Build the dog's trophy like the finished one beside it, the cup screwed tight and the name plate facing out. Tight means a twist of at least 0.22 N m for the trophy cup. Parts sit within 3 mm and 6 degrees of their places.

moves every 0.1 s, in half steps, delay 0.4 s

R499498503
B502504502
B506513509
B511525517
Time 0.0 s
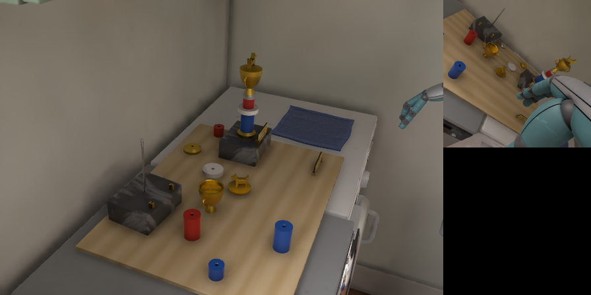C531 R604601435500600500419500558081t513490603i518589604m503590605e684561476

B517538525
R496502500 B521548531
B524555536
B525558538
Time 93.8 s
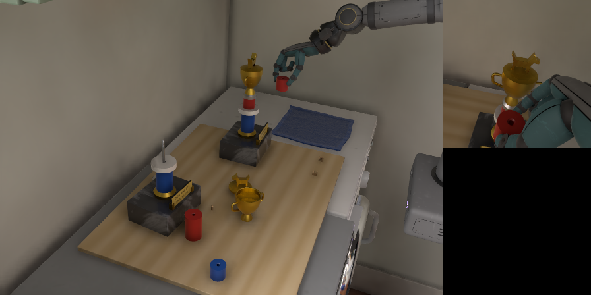C531 R546613519467587463426500567016t513520604i512559605m505538553e655561495

R368554482
R382556501
R404548515498502501500
R440532515
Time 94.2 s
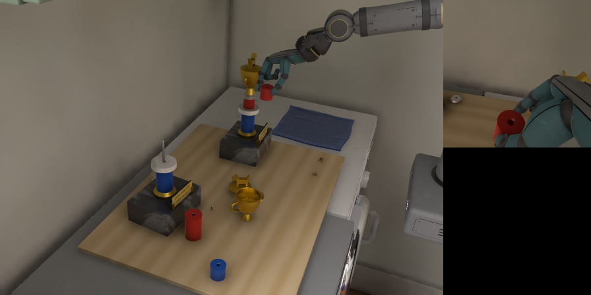C531 R530614503465587465429500570016t513520604i512559605m505538553e640565484

hold
hold
hold
R500500504
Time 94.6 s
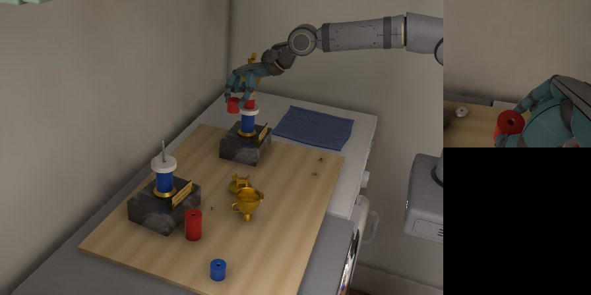C531 R512622502465587465430500571016t513520604i512559605m505538553e624575482

hold
B500501500
B500508500
B500521500
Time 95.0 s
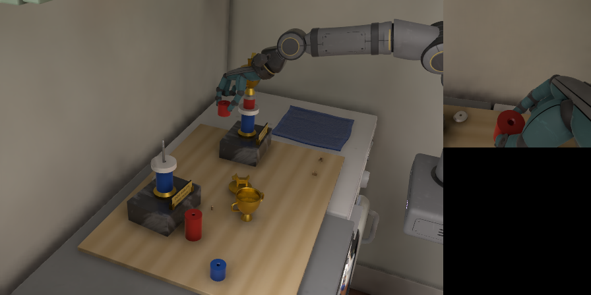C531 R510623503465587465430500571016t513520604i512559605m505538553e622576482

R498500496 B499536501
B499548501
B499557501
B499561501
B498561501
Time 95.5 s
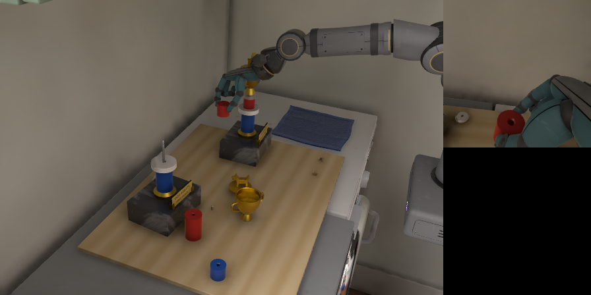C531 R508623499464586464430500571016t513520604i512559605m505538553e619576475

B498558501
B499550501
B499539500
B500524500
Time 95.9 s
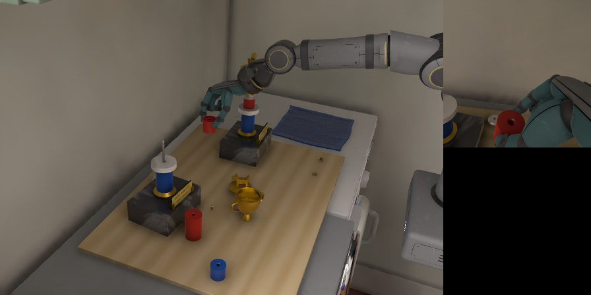C531 R499623475465587465430500571016t513520604i512559605m505538553e610576452

B500510500
hold
hold
hold
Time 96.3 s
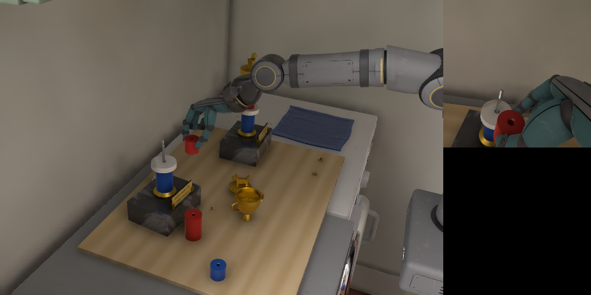C531 R492623457465587465430500571016t513520604i512559605m505538553e604576436

hold
hold
hold
R488484504500502500500t500513497i502486496m500500499
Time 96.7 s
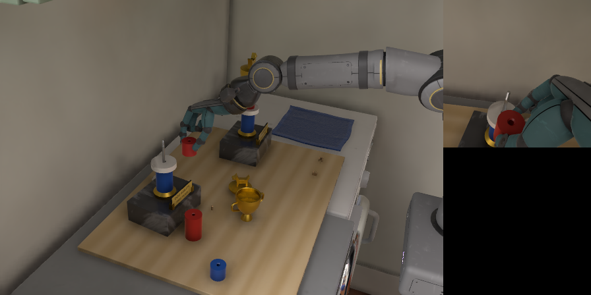C531 R492623456465587465430500571016t513520604i512559605m505538553e604576436

R472470507500504500500
R448460522500506500500
R432460534500508500500
R432474539
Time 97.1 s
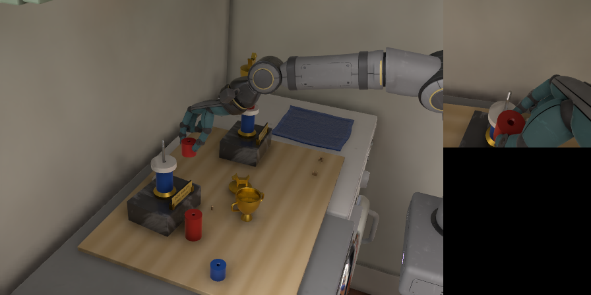C531 R491623456465587465430500571016t513520604i512559605m505538553e604576436

R440490532498502501500
R461500520
hold
hold
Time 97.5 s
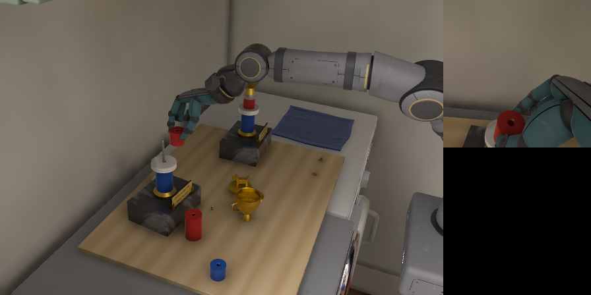C531 R482617460464587466432500574016t512520604i513558605m505538552e595585439

R498498501501500502500
R499498503
hold
hold
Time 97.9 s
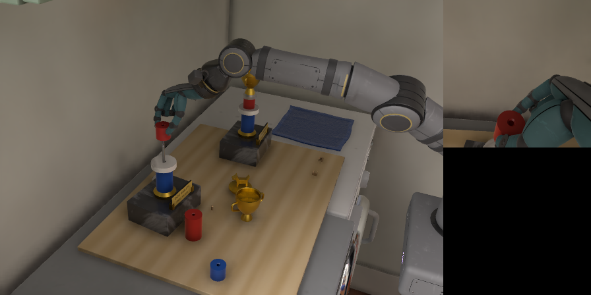C531 R477617462464587465432501573016t512520604i513558605m505538552e590592444

R501506502
R501514502
R501522502
R501530502
R501550502
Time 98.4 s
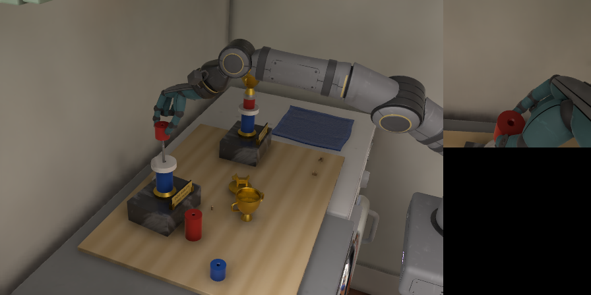C531 R477617462463586466432500573016t512520604i513558605m505538552e590592444

R501570502
R501570502
R501558502
R501536502
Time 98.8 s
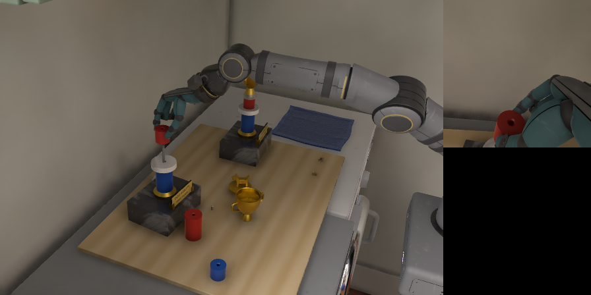C531 R477621462463586466432500573016t512520605i513558605m505538552e590591443

hold
hold
hold
hold
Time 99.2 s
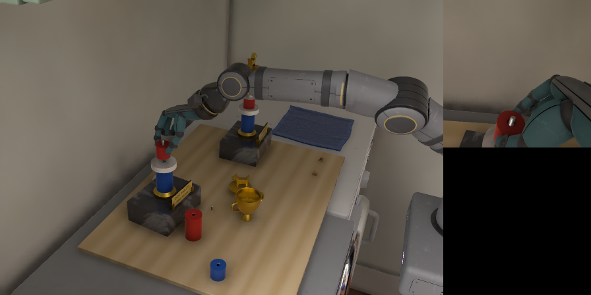C531 R477631462463586466432500573016t512519605i513558605m505538552e590591441

R501500502t501511498i502490498
R501502502t500504499i500497499
Rt500499500i500501500
Rt500499500i500501500
Rt500498500i500501500
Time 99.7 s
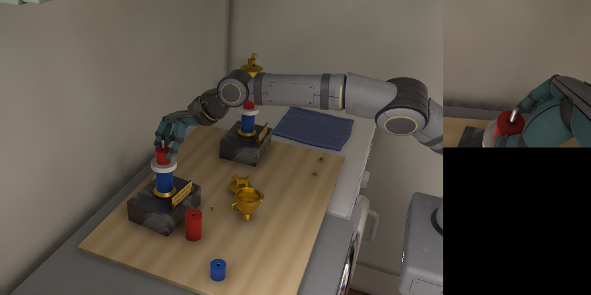C531 R477633462463587466432500573016t512519605i513558605m505538552e590591441

Rt500498500i500502500
Rt500494500i500506500m500500502
Rt500494500i500507500m500499505
Rm500498506
Rm500499506
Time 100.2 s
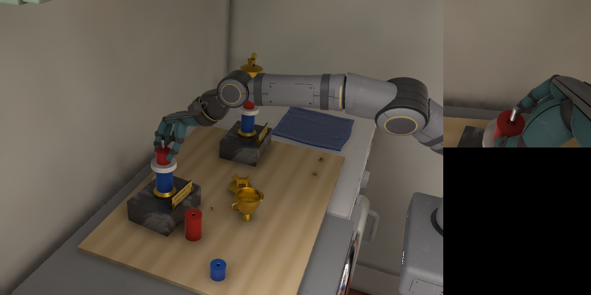C531 R477633462463586466432500573020t512517605i513561605m505538552e590591441

R504498504502500499500m500500505
R525498519504500498500i500501500
R548498538506500495500
R562502570507502492500
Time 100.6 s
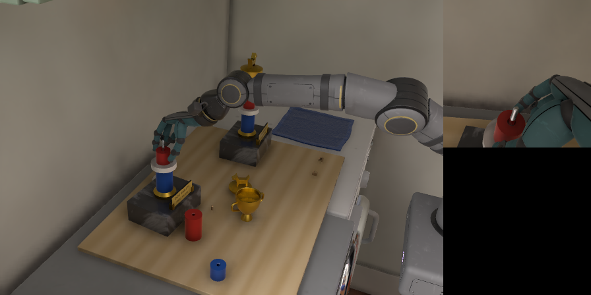C531 R477633462463587466432500573028t512511605i513567605m505536559e590591441

R558514594508502489500m500500501
R526540605507504492500
R487568603503506496500
R454590595496506504500
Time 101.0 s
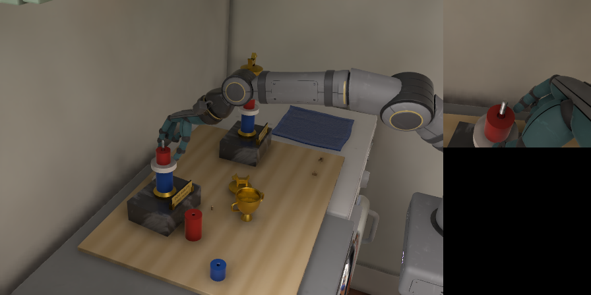C531 R483633467465588468432499574029t512511605i513568605m505536562e593586441

R438602585488508513500
R433612576483508520500
R436616564480510526500
R447608542480508526500
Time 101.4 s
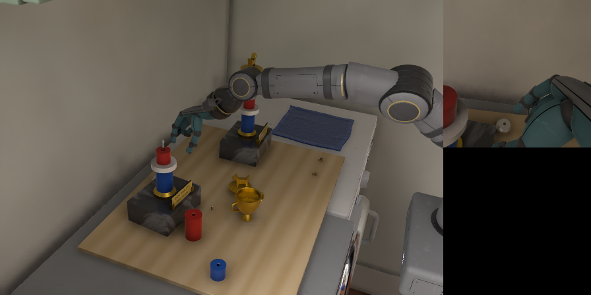C531 R483641482467590471434500575029t512511605i513568605m505536562e590591449

R461592520482506522500
R477560507
hold
R496512500
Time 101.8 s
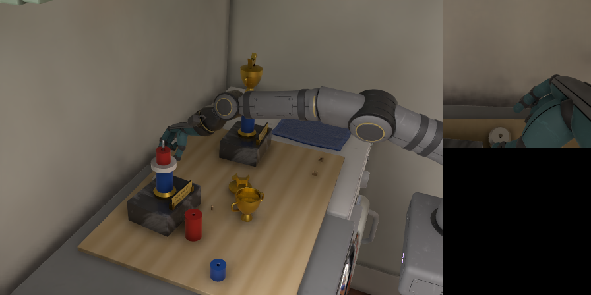C531 R473659493456583465437500578029t512511605i513568605m505536562e584610460

hold
hold
hold
R502516499
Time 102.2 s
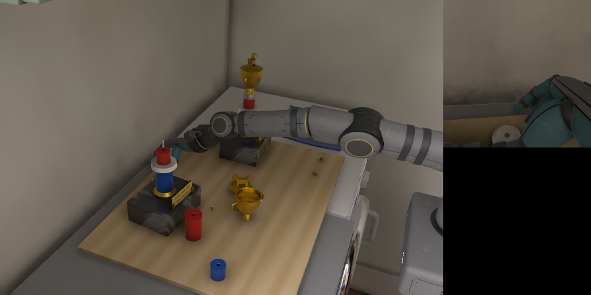C531 R470666493451578461439500579029t512511605i513568605m505536562e583618464

R504532498500502500500
R504536498
R502528499
hold
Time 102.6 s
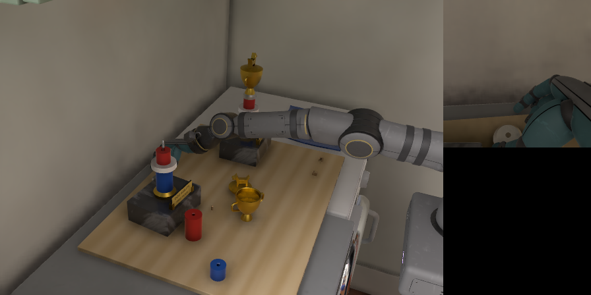C531 R470667493450578461439500579029t512511605i513568605m505536562e583619464

hold
hold
hold
Rt500506500i500494500
